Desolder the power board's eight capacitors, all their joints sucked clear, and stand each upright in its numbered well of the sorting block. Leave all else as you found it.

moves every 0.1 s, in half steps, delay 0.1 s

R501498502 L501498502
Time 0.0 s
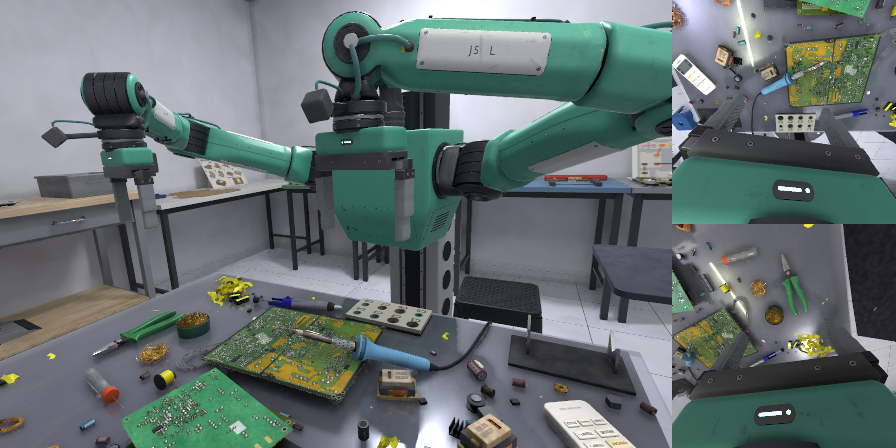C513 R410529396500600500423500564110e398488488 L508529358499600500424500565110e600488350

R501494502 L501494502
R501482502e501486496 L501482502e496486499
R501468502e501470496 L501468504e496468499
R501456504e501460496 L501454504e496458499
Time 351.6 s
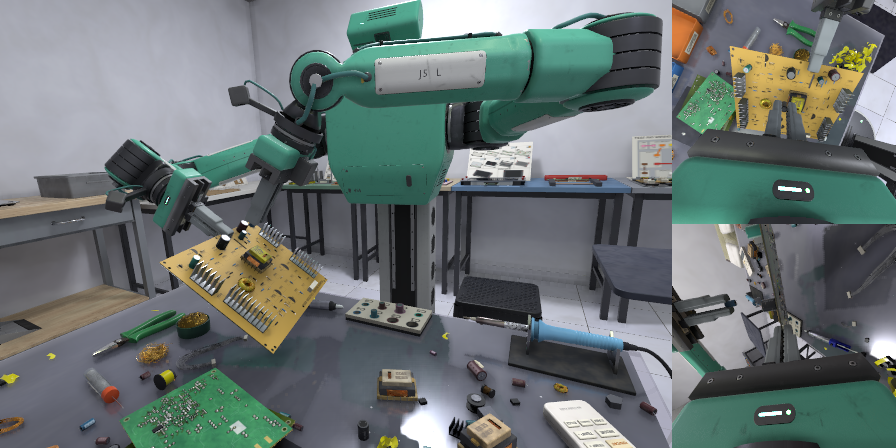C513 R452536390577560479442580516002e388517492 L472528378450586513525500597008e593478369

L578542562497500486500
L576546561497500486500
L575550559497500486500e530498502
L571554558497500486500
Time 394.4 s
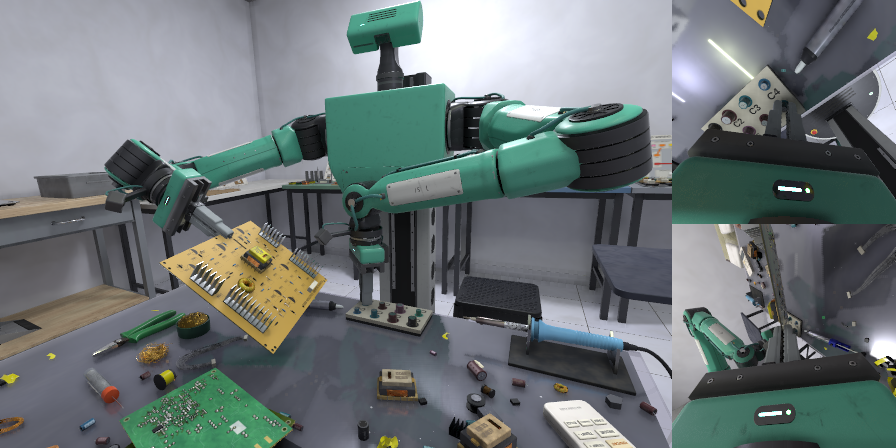C513 R452536390577560479442580516002e388518491 L511581415499600500482500598017e590506369

hold
hold
L503494501
L503470501
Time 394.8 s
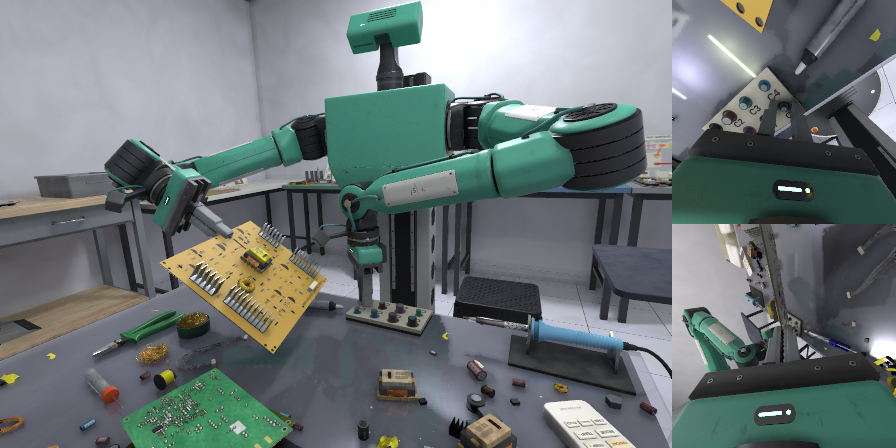C513 R452536390577560479442580516002e388518491 L511581415500600500482500598020e589505369

L502442499500500500511
L505424490496504501500
L509420478491508503500
Re501504497 L515436457483512506500e533446497
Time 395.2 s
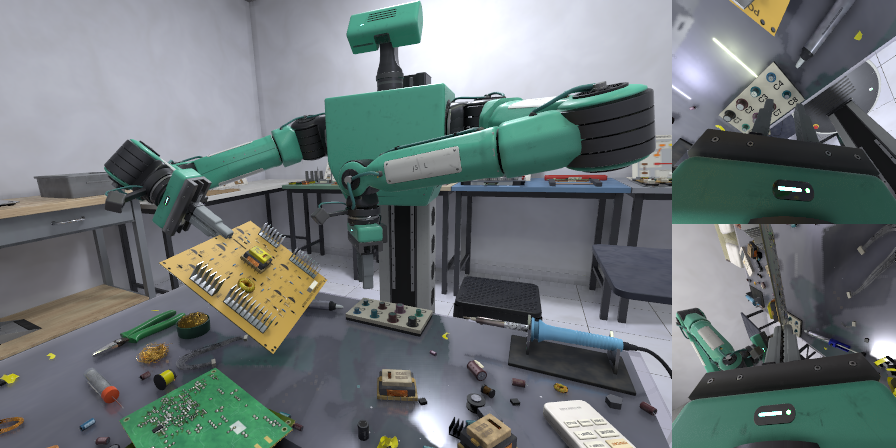C513 R452536390577560479442580516002e388518491 L512566412499600496485503599031e592496368

L521458440478518510500
L523472433476522510500
R504496501498498501500 L524478435475522508500
R508498497493494511500 L522480435474520509500
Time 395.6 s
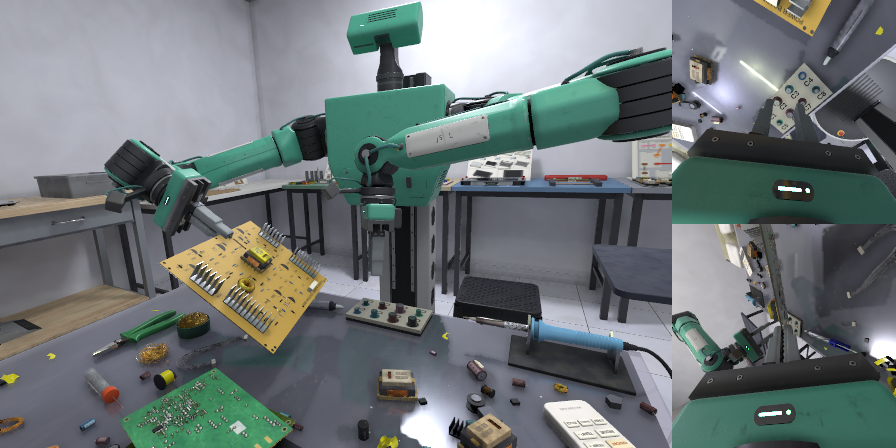C513 R452536390577560479442580515002e388518491 L516559398490597480499520598031e603489368

R513498494488488521500 L523482437474520511500
R517498494486484526500 L521482440474520511500
R519496493486484526500 L520484442474520511500
R517488494486484526500 L518484447476520510500
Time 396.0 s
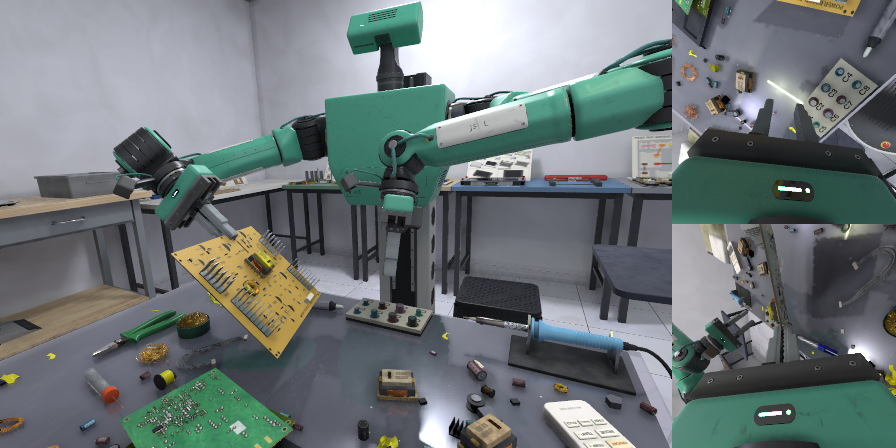C513 R455537388566572481426568502002e389515486 L521555385478591464512539591031e617487371

R515478495486484526500 L515484452476522510500e558492516
R516470497486484526500 L514486455474522511500
R516466497486484526500 L513486459474520511500
R518468498486484526500 L511488464474520511500
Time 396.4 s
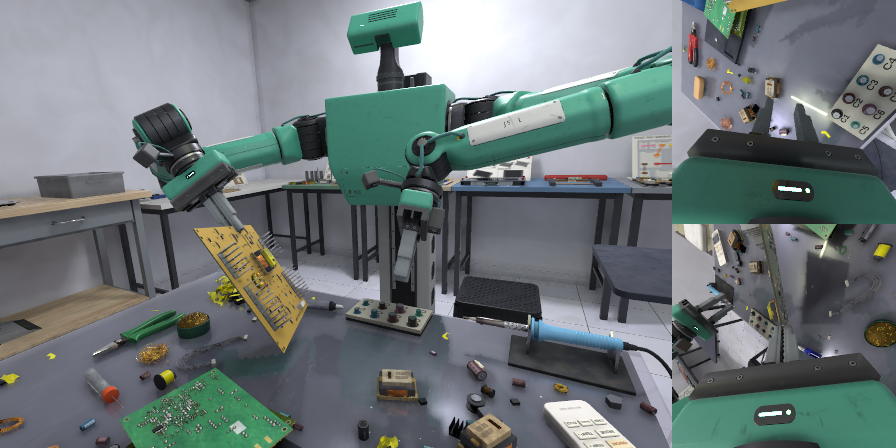C513 R458532387552583480414550486002e390508480 L524552374465581452522557579031e630487375

R520470497486484526500 L508488468474520511500
R518474498488484525500e510464469 L507488470474520511500
R518476498488484525500 L507488472476520510500
R516480499485484524500 L508488474476520510500
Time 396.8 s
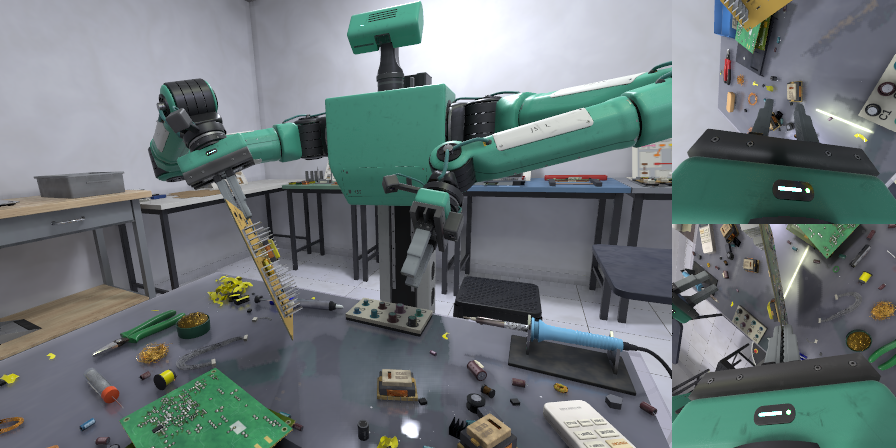C513 R462527386536590477409529471002e392501474 L525550367451567445528572563031e640489380

R516484499485484524500 L507488477474520511500
R516486499486484526500 L505488479474522511500
R517488500486484528500 L506490481474522511500
R520492502486484526500 L504488482474520511500
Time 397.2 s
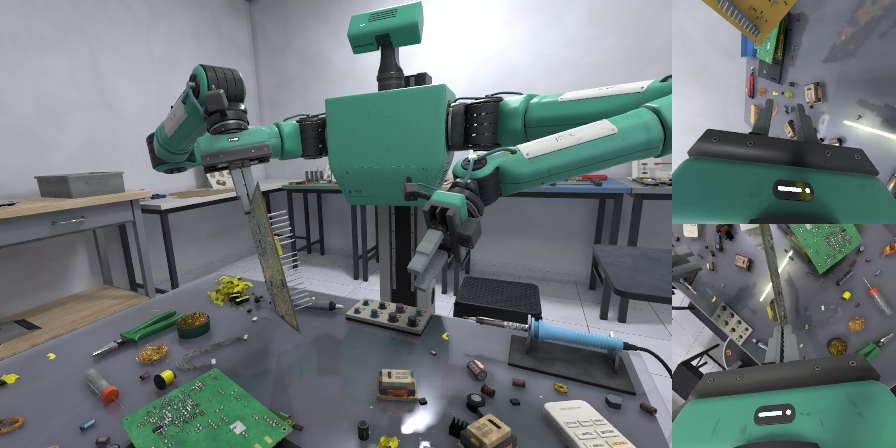C513 R466524385519593470410505458002e394496469 L527548362437552442531585543031e650493386

R517492500486484526500 L504488482476520510500
R517496500486482526500 L504488482476522510500
R517496500486484526500 L505490484476520510500
R516500503486484528500 L504494492486512507500
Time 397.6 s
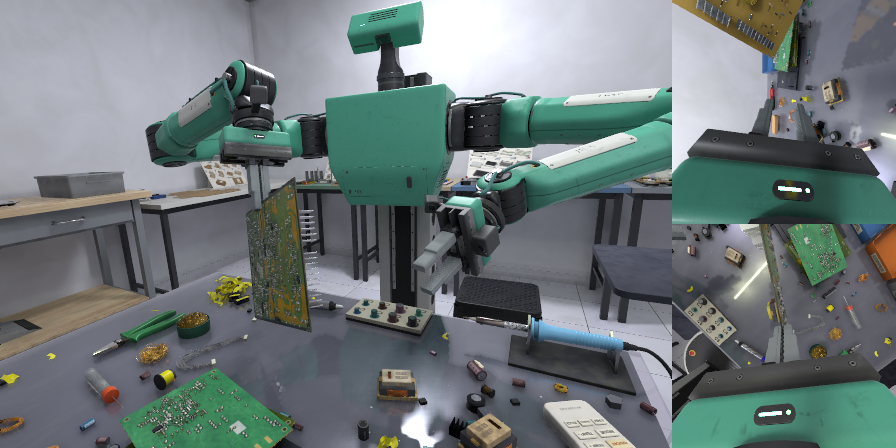C513 R470524385504592462417482448002e397492464 L528546357425536445529593522031e657497391

R516504503486484528500
R514508504486484526500
R514510504486484526500
R514514504486484526500e515490482
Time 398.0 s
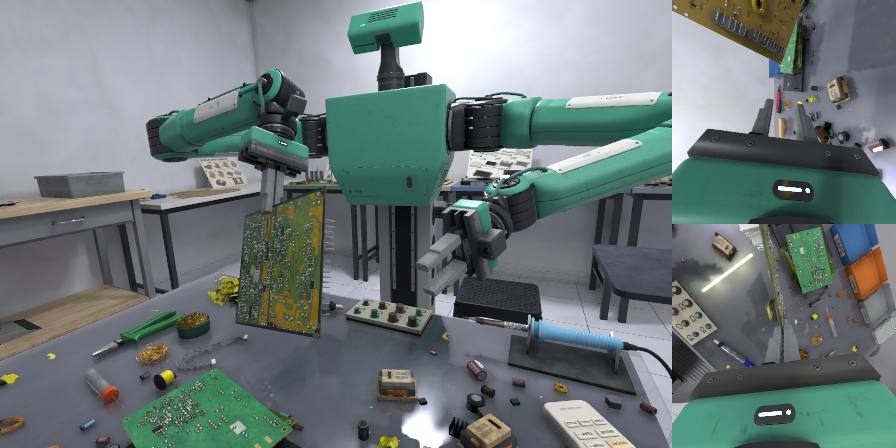C513 R473526385490587452430459441002e400490460 L528546357424534445528594519031e658498392

R516516503486484526500e515490482
R516520503486484528500 Le494496496
R514524504486484528500
R512526504486484526500
